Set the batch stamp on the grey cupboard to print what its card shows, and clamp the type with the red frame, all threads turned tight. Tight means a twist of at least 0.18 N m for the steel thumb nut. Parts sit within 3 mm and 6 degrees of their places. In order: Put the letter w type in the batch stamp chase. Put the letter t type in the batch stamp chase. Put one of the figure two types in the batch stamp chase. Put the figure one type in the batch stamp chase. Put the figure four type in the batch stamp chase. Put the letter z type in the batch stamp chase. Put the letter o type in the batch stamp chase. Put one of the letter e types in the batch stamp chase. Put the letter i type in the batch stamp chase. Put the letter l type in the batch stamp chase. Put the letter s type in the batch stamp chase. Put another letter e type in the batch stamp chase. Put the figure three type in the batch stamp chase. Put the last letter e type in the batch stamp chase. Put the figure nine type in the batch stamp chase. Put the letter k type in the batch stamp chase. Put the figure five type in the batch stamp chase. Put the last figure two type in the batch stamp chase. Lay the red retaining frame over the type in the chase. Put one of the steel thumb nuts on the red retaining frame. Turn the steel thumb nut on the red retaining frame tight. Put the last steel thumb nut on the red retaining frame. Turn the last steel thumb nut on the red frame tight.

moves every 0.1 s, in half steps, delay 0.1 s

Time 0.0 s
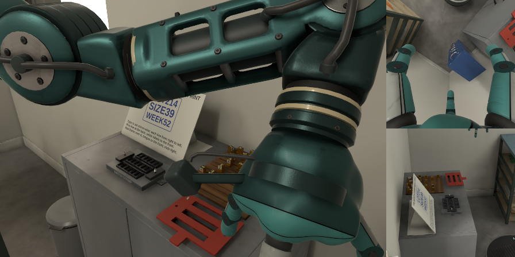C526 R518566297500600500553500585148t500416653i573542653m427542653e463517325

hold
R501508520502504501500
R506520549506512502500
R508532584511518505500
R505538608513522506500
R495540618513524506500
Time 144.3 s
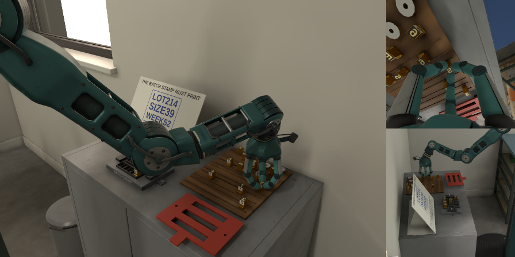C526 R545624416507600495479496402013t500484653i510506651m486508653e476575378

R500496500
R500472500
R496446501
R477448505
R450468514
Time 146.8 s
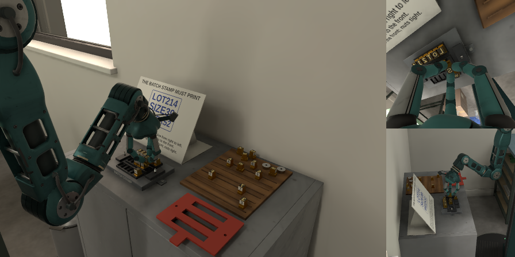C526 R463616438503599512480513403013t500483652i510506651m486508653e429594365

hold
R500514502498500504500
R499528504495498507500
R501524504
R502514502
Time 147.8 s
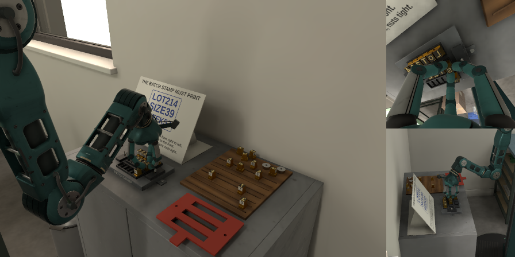C526 R463622438500600507481507402013t500483652i510506651m486508653e429594365

R497506508482500498500i500499500m505496497
R498502504488500498500i500499499
Ri500499499
Ri500499499
Ri500499500
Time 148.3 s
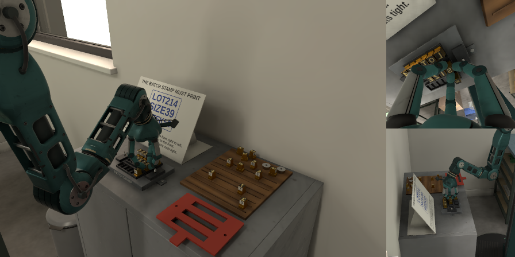C526 R462623439502600496481497402013t500483652i511506651m486508653e431594371

Rt500498500i502501500m498501500
hold
hold
Rt500498500m499501500
Rt500498500
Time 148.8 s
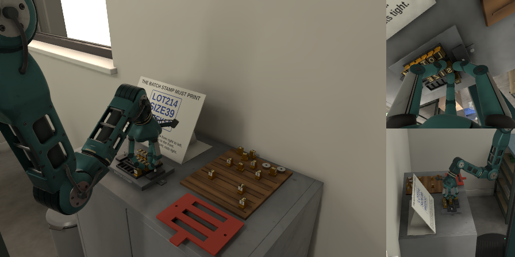C526 R462623439502600496481497402017t500481653i512507651m485509653e431594371

Rt500498500m498501500
Rm498501501
hold
Rm500500501
Rt500501500
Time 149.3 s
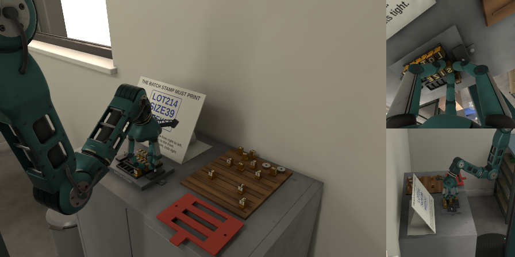C526 R462623439502600496481497402020t500479653i512507651m484510653e431594371

Rm502499500
hold
Rm502499499
Rm500500499
R500498500i505503502m498501499
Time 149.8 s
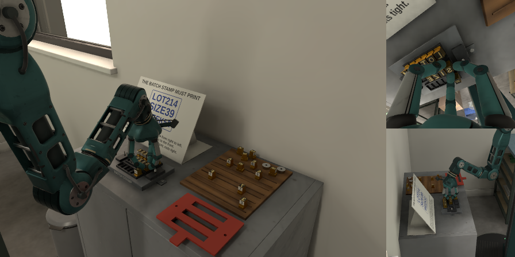C526 R462623439502600496481497402018t500480653i512507651m485508653e431594371

R500480500
R504460501i504502501
R525460507502500498500
R553474513
R588486521504500497500
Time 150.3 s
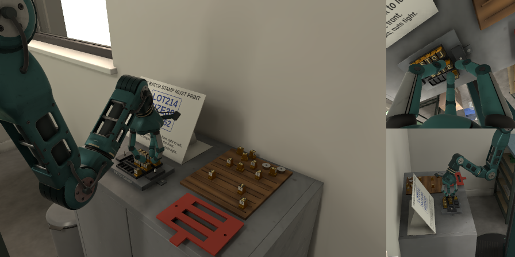C526 R466616439502600498481498402023t500480653i517510652m483510652e433593374

R614490527507500495500
R629494529509500491500
R629496529509502489500
R629498531509504489500
R629498531509506489500
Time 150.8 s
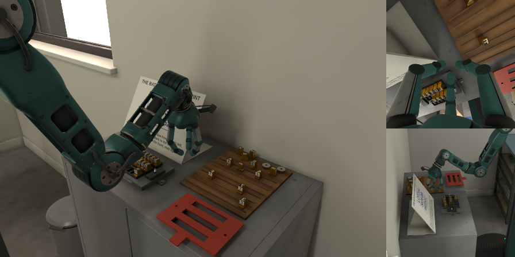C526 R496614447508600504480505402023t500480653i517510652m483510652e446588383

R629502531510506487500
R627504530510508487500
R621506530509508489500
R610506526507508489500
R584510521505508491500
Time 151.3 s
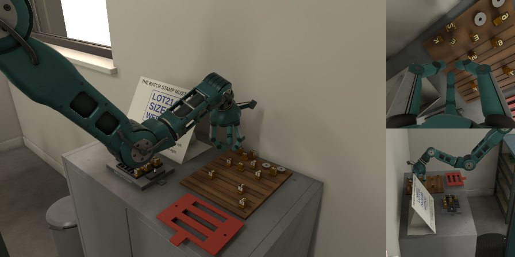C526 R529615454517598510475514404023t500480653i517510652m483510652e463579390

R559516516503506492500
R529520508
R510520503
hold
R498504502
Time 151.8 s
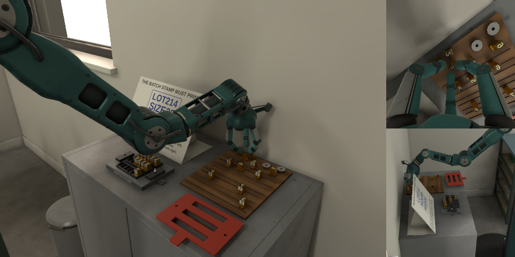C526 R540619457521597511472517405023t500480653i517510652m483510652e471572394

R498500502
hold
hold
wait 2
R500508500
R500518500
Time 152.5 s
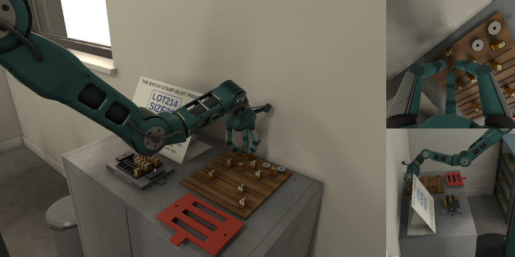C526 R539620457522597511472517405023t500480653i517510652m483510652e470573394

R500524500
R500524500
R500516500
hold
hold
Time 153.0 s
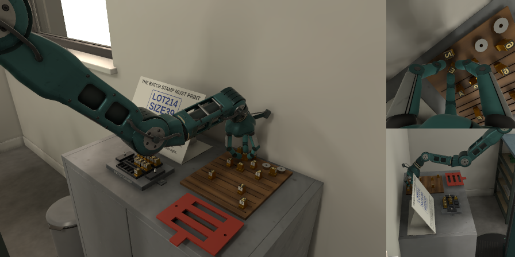C526 R539625457521597511472517405023t500480653i517510652m483510652e470573394

hold
Rt500505500i496498500m504498500
hold
Rt500506500i496498500m504498500
Rt500506500i501500500m500500499
Rt500502499i497498498m504498498
Rt500503498i493496497m507496497
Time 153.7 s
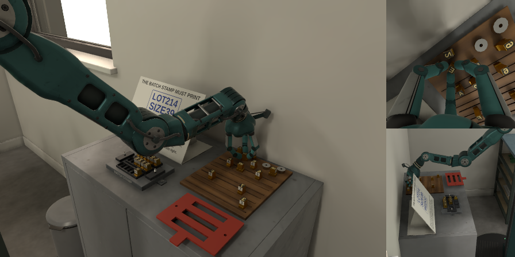C526 R539624457521597511472517405016t500487653i516509653m484509653e470573393

Ri493496497m507496497
hold
Rt500501499
hold
hold
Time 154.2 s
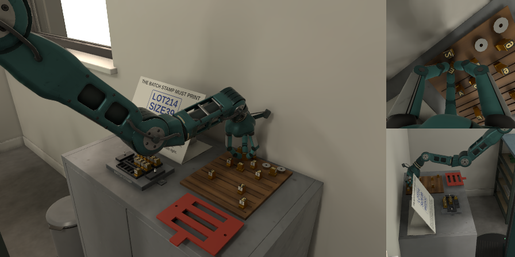C526 R539624457521597511472517405014t500488651i514508652m485509653e470573394

R500472500
R496446499
R475446493500494500500
R443466485498484502500
R408482476496472503500
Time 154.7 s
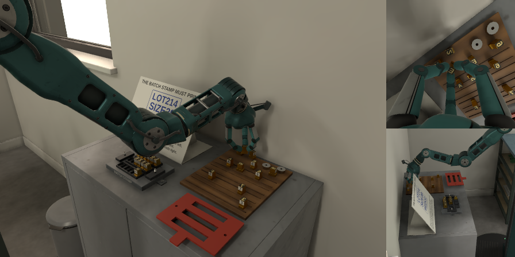C526 R538617457522597511474517405014t500488651i514508652m485509653e469574393

R382486473494462503500m506496497
R369492467494456503500
R365494467492452503500m506496497
R365496467492448501500m506496497
R365498469492444499500m506496497
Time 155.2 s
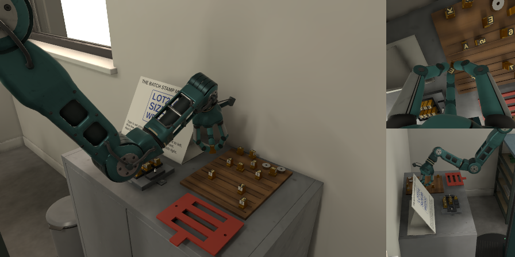C526 R508613449516598513506512401014t500488651i514508652m485509653e455585385

R365500469494442499500m506496497
R365500467494444499500m506496497
R365502467492446497500m506496497
R369504469494448497500m506496497
R380506473496454498500m506496497
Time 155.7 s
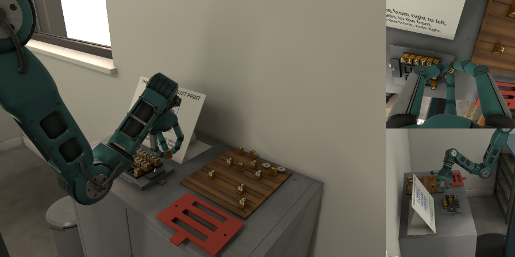C526 R474613441513598514552506415014t500488651i514508652m485509653e439592375

R402510475496464498500m506496497
R432516483496476498500m506496497
R461520491498486500500m506496497
R484514498m506496497
R496506499500498502500m506495497
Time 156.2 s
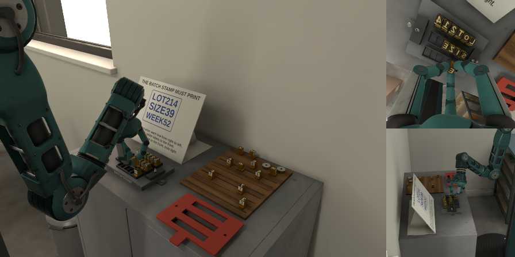C526 R452616436512598515574501432014t500488651i514508652m485509653e430594367

R500500500i495496497m506495497
Rm506495497
Rm506495497
Rm506495497
Ri495496498m506495497
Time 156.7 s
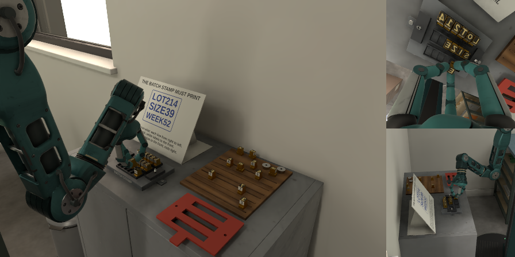C526 R451616435511598514574502433013t500488651i514508652m485508653e430594367

Ri495496498m506495497
Ri495496498m506495497
Rt500501500i495496497m506495497
R500502500i495496497m506495497
R502512500498500500500i495496497m506495497
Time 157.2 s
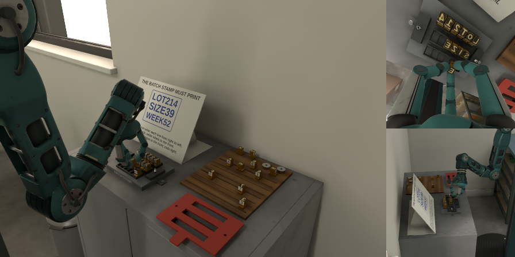C526 R451616436511598515574502433014t500488651i514508652m485508653e430594367

R502524498496502499500i495496498m506495497
R502522498i495496498m506495497
R500514498i495496498m506495497
R498508500i495496497m506495497
R496508499i495496497m506495497
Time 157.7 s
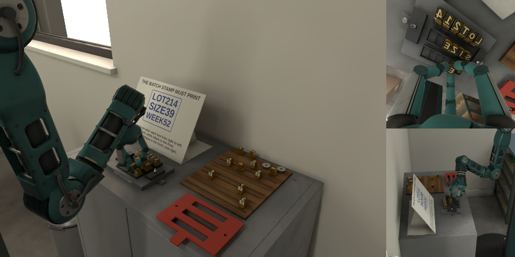C526 R451621435511599513574500432014t500488652i514508652m485508653e429594366

R500508500501500508500i495496497m506495497
R506506499504500519500i495496498m506495497
R508506497503500523500t500500499i496496498m505495497
R508506497503500521500i497497498m504496498
R504504499502500514500i496497498m504496498
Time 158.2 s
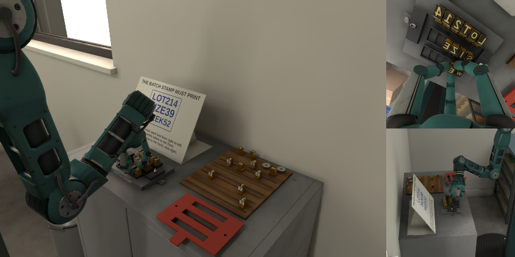C526 R452623435499599515573511432014t500488651i514508652m485508653e430594366

hold
hold
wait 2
Ri496498498m504498498
Rt500497501i499499499m501499499
Rt500494502i502501500m498501500
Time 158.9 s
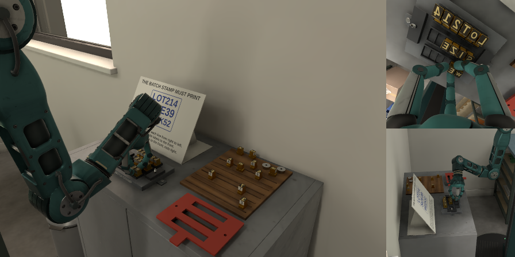C526 R452623435495599515572514433014t500487651i514508652m485508653e431594366

Rt500493501i503501500m498501500
Rt500495501m498501500
Rt500498500
R500490500i502501501
R500474500
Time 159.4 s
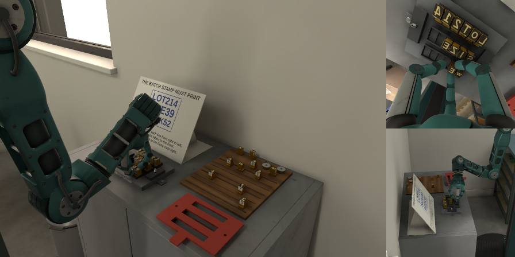C526 R452623435495599515572514433022t500480652i516509652m483510653e431594366

R513466496500504500500
R532472486498510500500
R558482471496518499500i499500500
R588488459494528499500
R605492451494538501500
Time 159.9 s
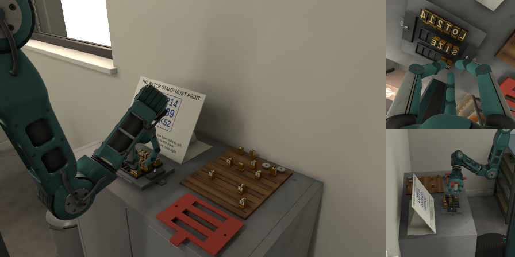C526 R460616431497599514566513426023t500480652i518510653m483510653e434594368

R612494448492544501500
R613496448492546499500
R613498448492548499500
R613500448492548501500
R613500448490548501500
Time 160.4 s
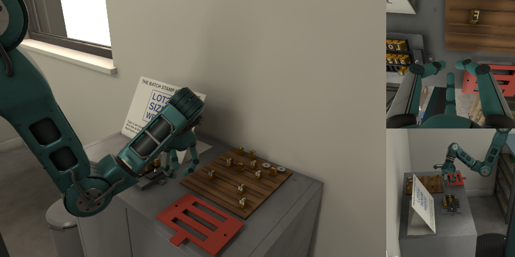C526 R490615417500600509531509405023t500480652i517510653m483510653e443592369

R615502448492548501500
R613502448492546501500
R609504449494540499500
R601506454494536499500
R583510462494528499500
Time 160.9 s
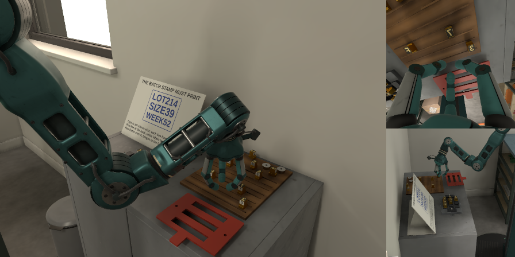C526 R516616405500600503495503400023t500480652i517510653m483510653e458587368

R562512474496520499500
R536516484498512498500
R515520492
R502518498
hold
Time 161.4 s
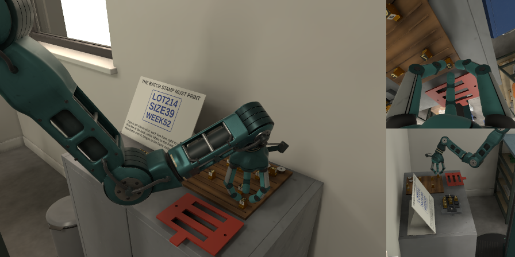C526 R530620398500600500479500402023t500480652i517510653m483510653e466584367

hold
hold
hold
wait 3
R500506502
R500512502
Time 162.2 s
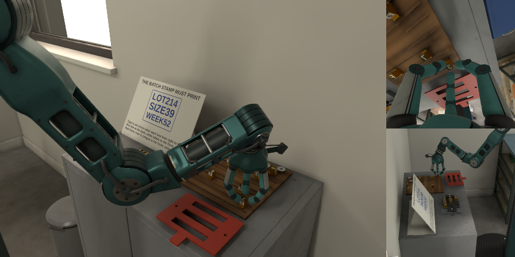C526 R530621398500600500479500402023t500480652i517510653m483510653e465584367

R498518502
R498516500
R500510500
hold
hold
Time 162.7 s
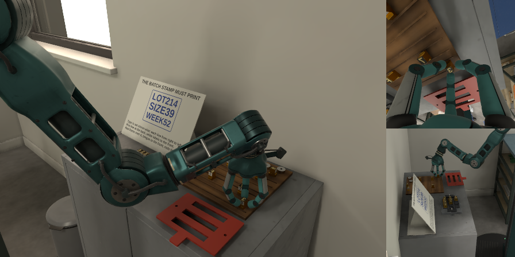C526 R530624399500600500479500402023t500480652i517510653m483510653e464585367

R500500500
Rt500502500i497498500m503498500
Rt500505500i495497500m505497500
hold
Rt500499500i495497500m501500500
Rt500502499i497498498m504498498
Rt500505497i495497496m507496496
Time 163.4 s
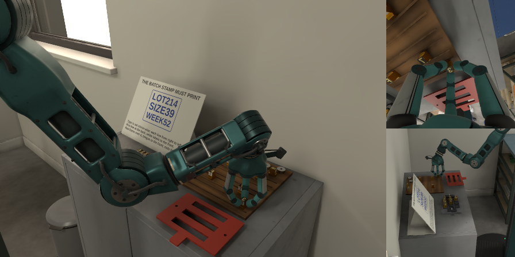C526 R530624399500600500479500402016t500483653i512507653m485509653e464585367

Ri496498497
Rt500506498
Rt500504499i499499500m505497498
hold
hold
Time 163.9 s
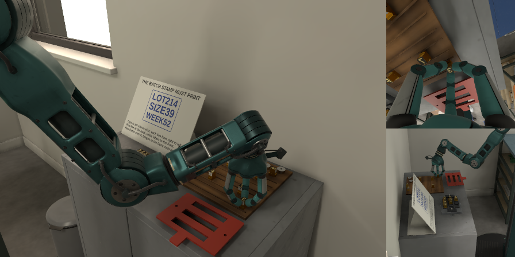C526 R530624399500600500479500402013t500483652i511506651m486508653e464585367

R500470500
R496444501
R479444509
R453468520500500502500
R419488536500502502500t500505498i498498499
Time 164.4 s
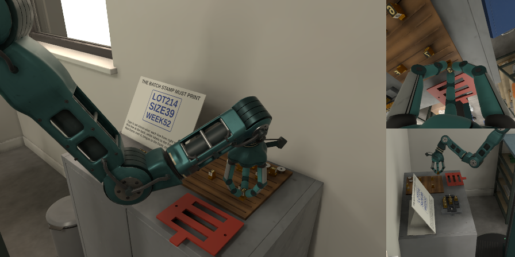C526 R528616399501600500479501402014t500483653i511506652m486508653e465584368

R395500549500504502500m506496497
R380510553502504502500
R378516553504502502500i497498499
R385522550504502502500i498498499
R395528545504502502500
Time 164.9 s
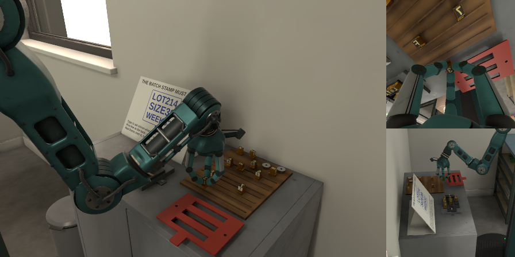C526 R502616411500600501477501403014t500483653i511506652m486508653e447591369

R417532536
R442536525504500502500
R470532514i499499499m505497497
R489526505
R500516500i499499499m505497498
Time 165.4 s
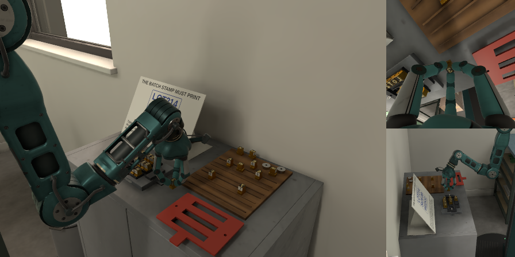C526 R483624419498600504476503403013t500483653i511506652m486508653e432594364

R502510500
R502504500
hold
hold
Rt500502499i500499500m503498499
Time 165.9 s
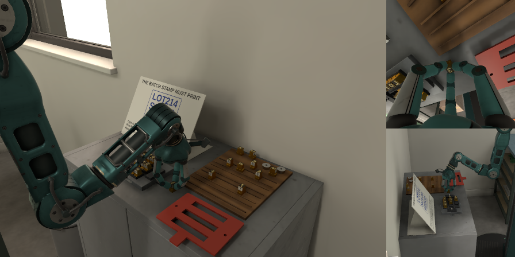C526 R483627420498600504476503403014t500483653i511506652m486508653e431594363

Rt500501500m500500501
Rt500499500i501501500m499501500
Rt500498500i502501500m499501500
Rt500498500i503502500m498501499
Rt500497500
Rt500498500m498501500
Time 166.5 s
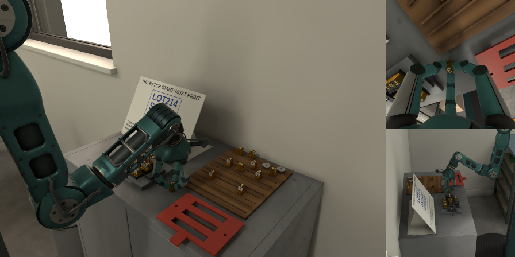C526 R483627420498600504476503403018t500481653i513507652m484509653e431594363

Rt500500499i503502501m499501500
R500492500
R500474500t500501500
R503456504497492492500i502501500
R507442511491476475500
R510444517485458460500
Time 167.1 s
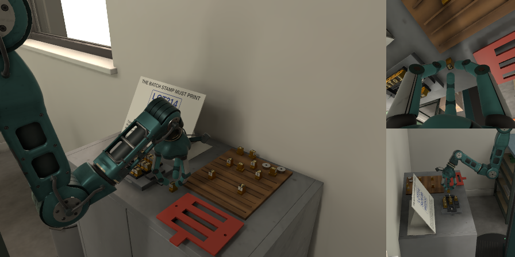C526 R483622420500600503478503403022t500480653i516509653m483510653e433594364

R511458522479446447500
R513474522475438440500
R514484520473434440500
R512490518473434442500
R510492513473434444500
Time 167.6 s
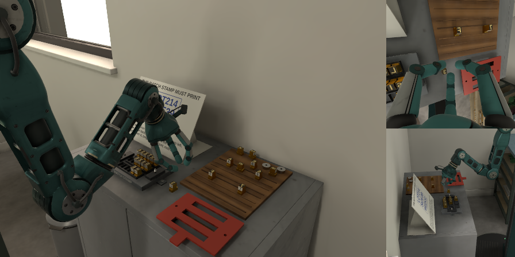C526 R488612424545589496523484404023t500480653i517510652m483510653e432594367

R511494511473432444500
R511496511471432444500
R509498509469432446500
R509498507468432448500
R509500505466430447500
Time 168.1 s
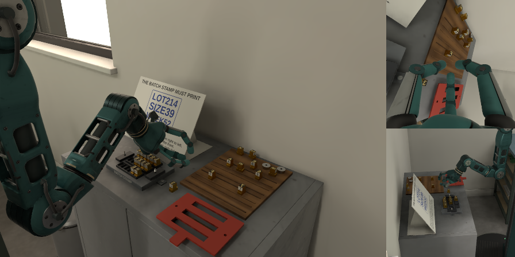C526 R491610428580558516554442439023t500480653i517510652m483510653e424595357

R508500503464430449500
R506500503464430451500
R506500503464430453500
R504500501462430453500
R504500499460430453500
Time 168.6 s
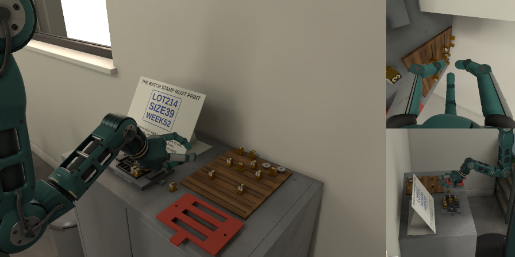C526 R493609430578532554541409495023t500480653i517510652m483510653e417594348

R502500498457430454500
R502500498457430456500
R501498496457428458500
R499500496455428460500
R497500496453430460500
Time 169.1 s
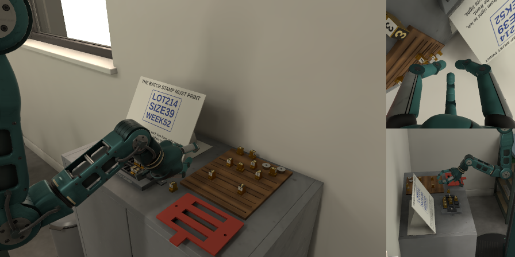C526 R493609430545532583490409541023t500480653i517510652m483510653e416594351

R495502495453432460500
R495502493450430461500
R493502493450430463500
R491502493448430465500
R487504490448432467500
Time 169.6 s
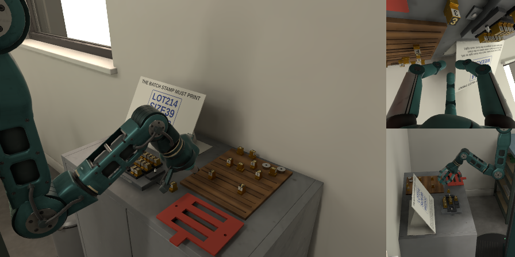C526 R491610428508560580433443549023t500480653i517510652m483510653e425595359

R485504490446432467500
R483506490446432467500
R481510490444432469500
R477516487443434473500
R477524487445438475500
